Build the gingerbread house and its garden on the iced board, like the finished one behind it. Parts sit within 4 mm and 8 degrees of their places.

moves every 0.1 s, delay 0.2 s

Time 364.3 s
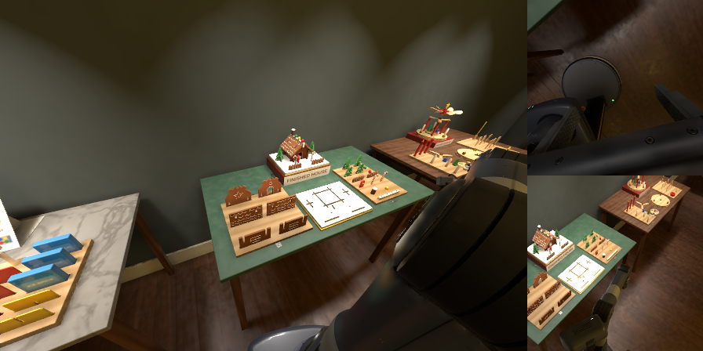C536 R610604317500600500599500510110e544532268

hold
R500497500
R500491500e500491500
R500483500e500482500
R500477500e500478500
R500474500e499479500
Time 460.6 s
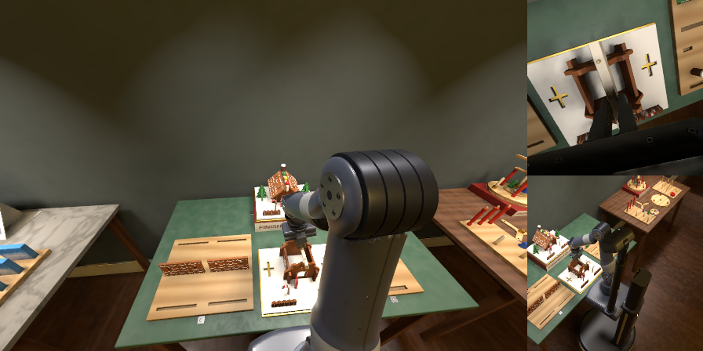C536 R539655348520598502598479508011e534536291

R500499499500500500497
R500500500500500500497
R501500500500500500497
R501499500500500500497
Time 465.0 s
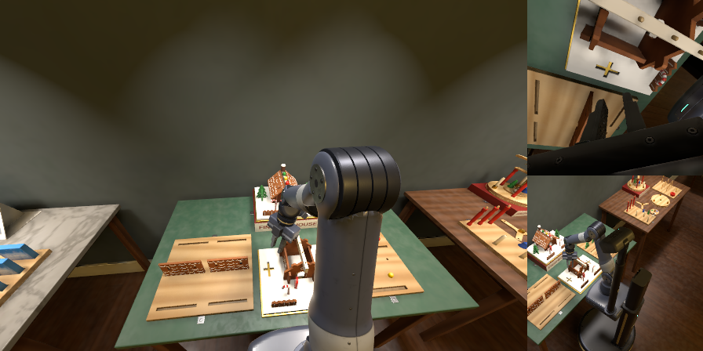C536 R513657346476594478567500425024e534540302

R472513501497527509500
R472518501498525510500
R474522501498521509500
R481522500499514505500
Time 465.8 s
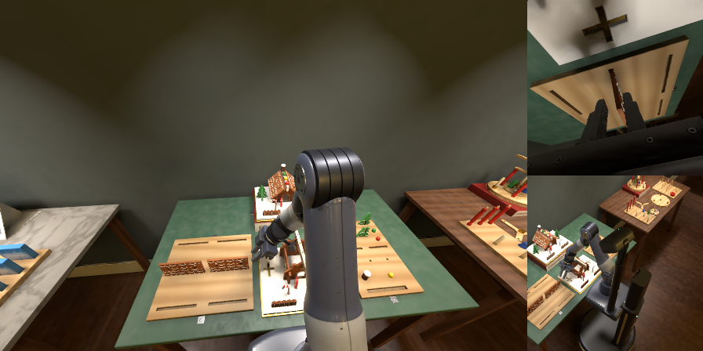C536 R491671346446584495509499400024e530547313

hold
hold
R496507499
R491514498
R488518498
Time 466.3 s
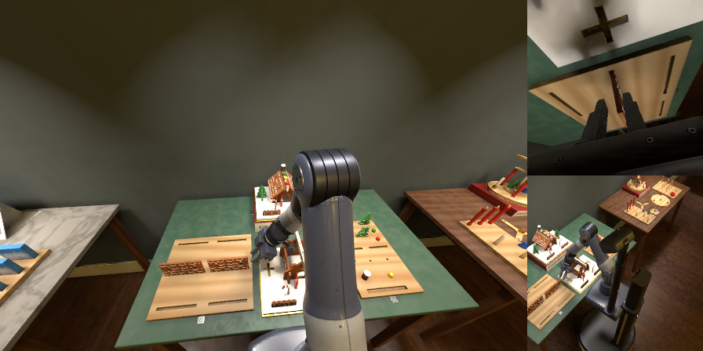C536 R491672346445584495508500400024e529548314

R488519498
R488518498
R491514498501500501476
R495507499
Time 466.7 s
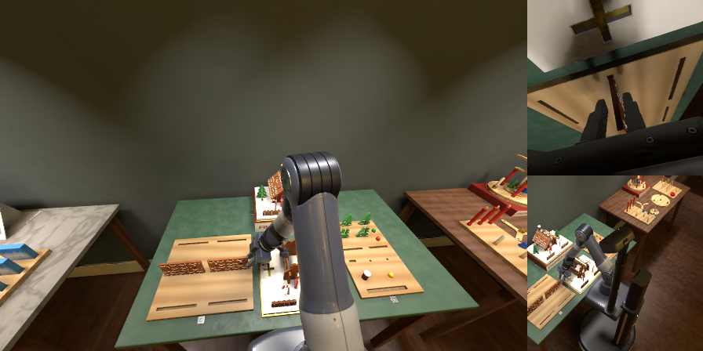C536 R485680346445584495509499400024e525552320

hold
hold
R501499499
hold
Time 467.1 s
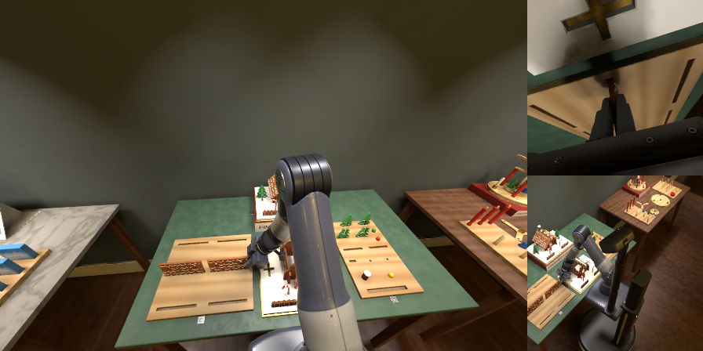C536 R483683345445583495509500400007e523555323

R501498499
R501490500
R501481499499502500500
R506475496497507499500
R511473493494513499500
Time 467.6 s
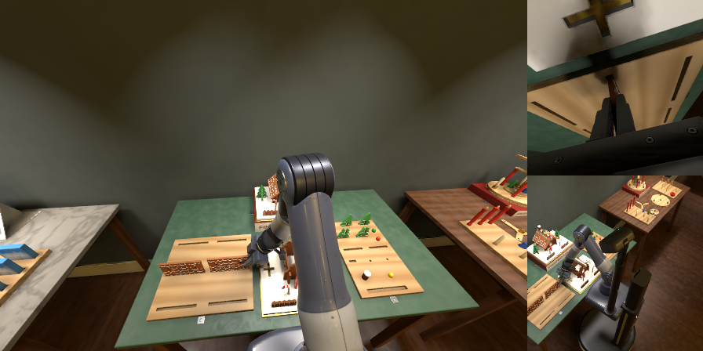C536 R483681345445583496508500400007e523554321

R514476492491518500500
R515481491489521501500
R516484490489522501500
R516485490489522502500
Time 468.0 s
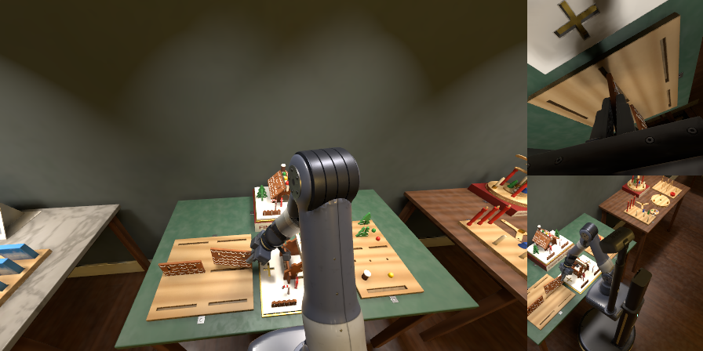C536 R488670343445584499486489402007e527546311

R516486491489521503500
R516487491490521504500
R516487491491522506500
R515487491491522507500
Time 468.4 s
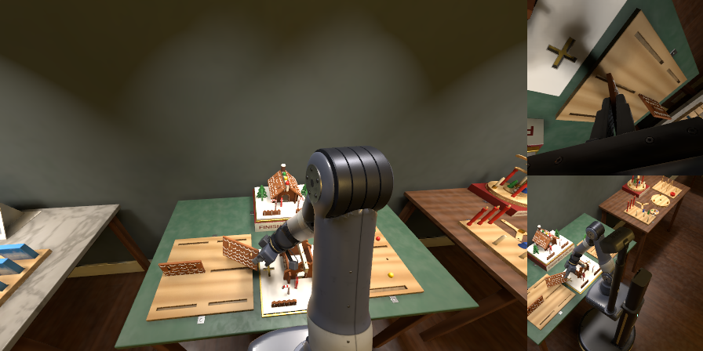C536 R495664339443582503455472415007e533541303

R515487492491522507500
R515487492492521507500
R516486492494521509500
R516486493495522510500
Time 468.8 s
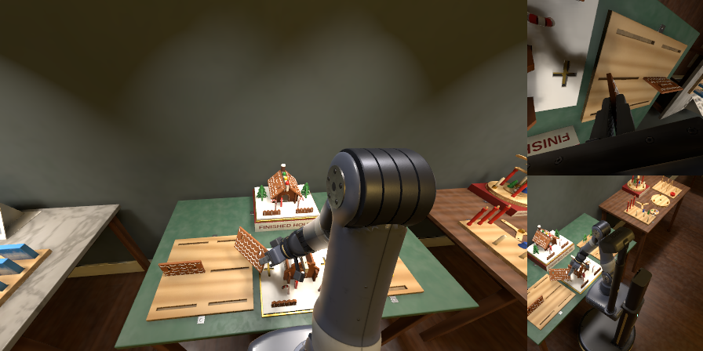C536 R502659335437577513434456439007e538537295

R517488493495522510500
R518491493496521510500
R521497494497522510500
R523504494498522510500
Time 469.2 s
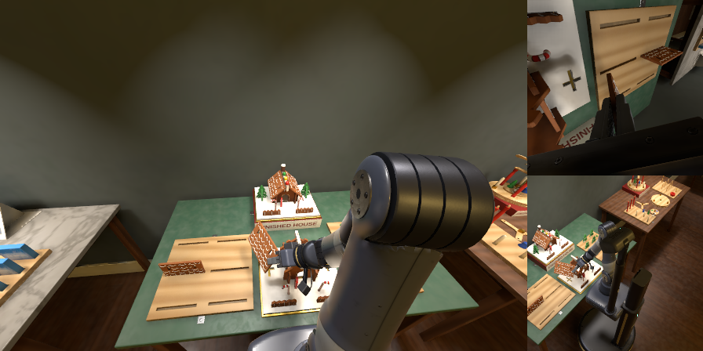C536 R509653332433569529426442467007e542535287

R525517496499517509500
R525528498500512507500
R519528500500507504500
R511520500500503501500
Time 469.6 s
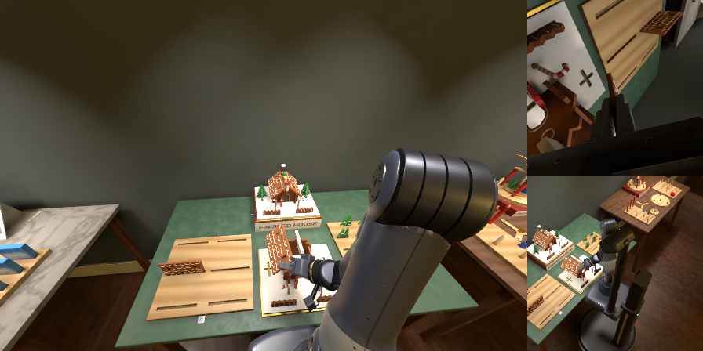C536 R520658330435560547429430491007e551537293

R505510499
R501503499
hold
hold
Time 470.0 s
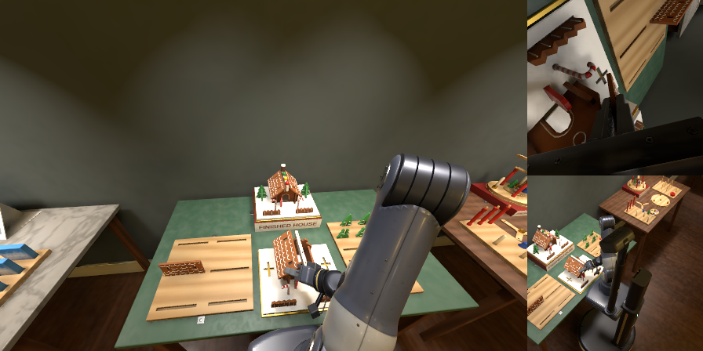C536 R524665330436559550430429494007e565547306

hold
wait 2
R503502500
R505505500
R506506500
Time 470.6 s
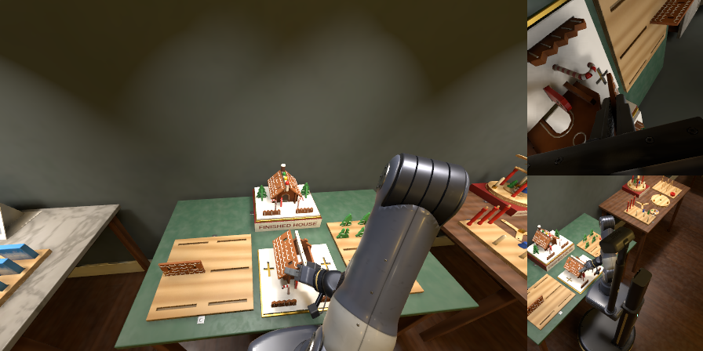C536 R524665330436559550430429494007e565547307

R506506500
R507506500
R506506501
R503504500
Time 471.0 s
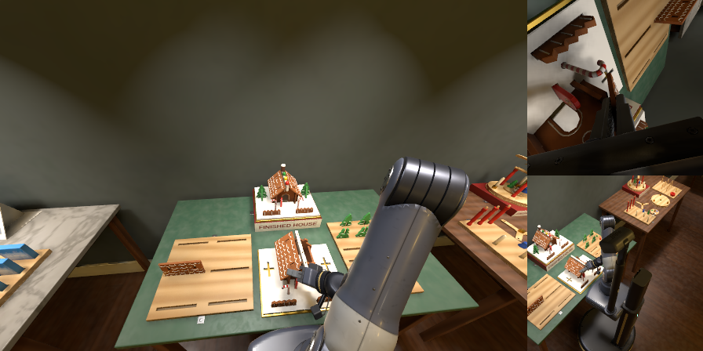C536 R526668330436559549430429494007e569550309

hold
hold
hold
R500500500500500500510
R502499499500500500509
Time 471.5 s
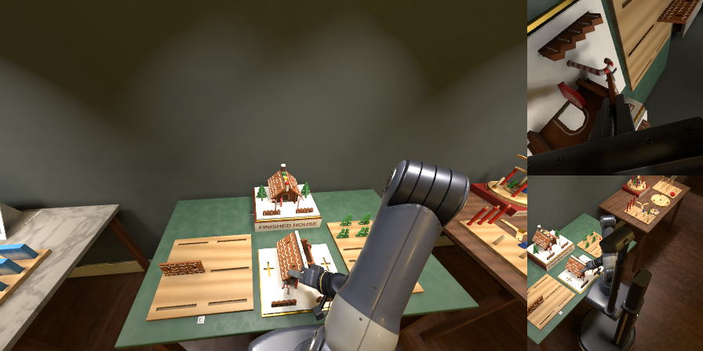C536 R528670331436559550430429494007e572552310

R507493494
R514487489
R520481485
R521477483500499500500
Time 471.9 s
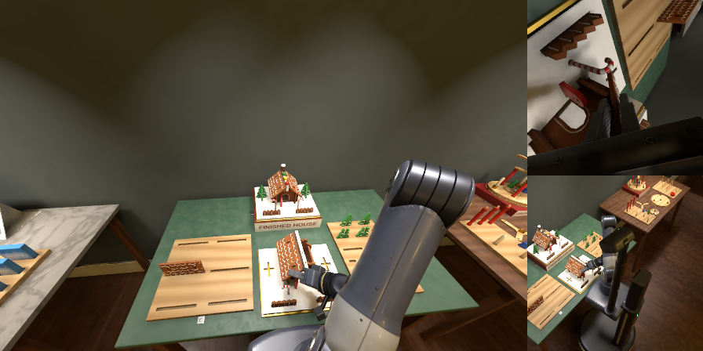C536 R529669330436559550430429494016e572551307

R511473485500495498500
R496472491500491495500
R477480498500485492500
R463490504501480491500
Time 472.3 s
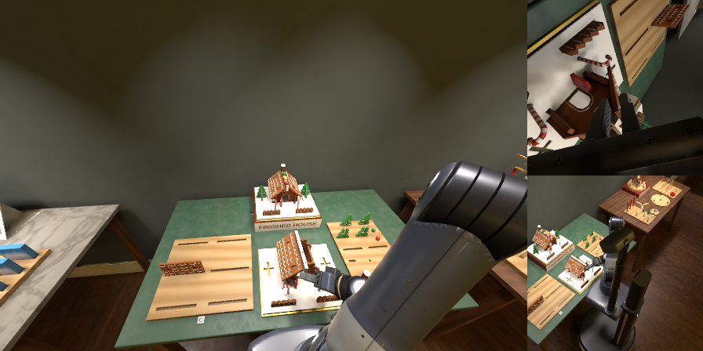C536 R536659323435559548429430491016e567541289

R457498509502478490500
R456502510503478490500
R455504510505478490500
R455506510506477490506
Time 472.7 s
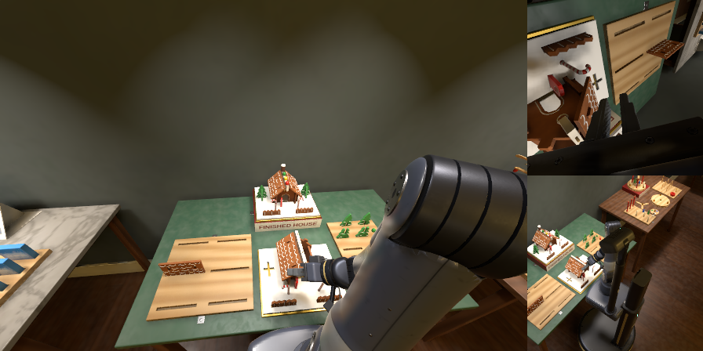C536 R523653324434568530425440470016e548534282

R456506510507478492500
R456506511507478493500
R456506512508478493500
R455506512509478493500
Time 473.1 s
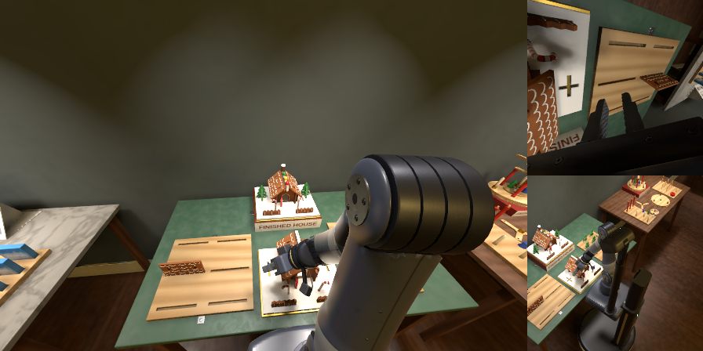C536 R503656328437576514433455441022e539534286

R456506512510478495500
R456506512510478496500
R455507512510478497500
R454507513511478498500
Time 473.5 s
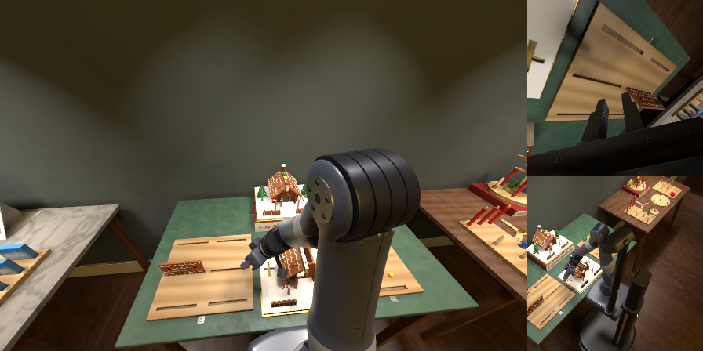C536 R483658333442581504453470417022e529537292

R454509513511478499500
R454511512511478500500
R457516510510480501500
R462520509509484501500
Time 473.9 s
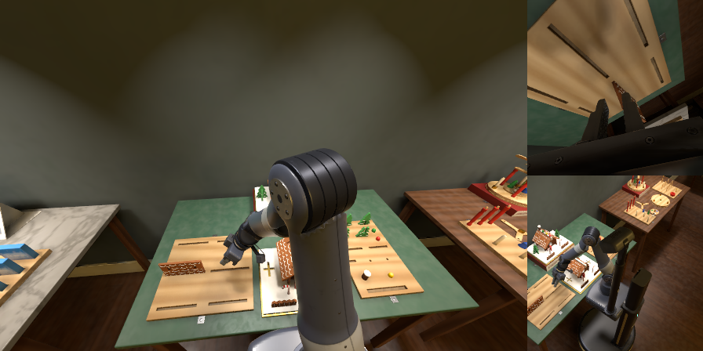C536 R463661338445584498483486402022e518542300

R474521506506490501500
R486517502502495501500
R496510500
hold
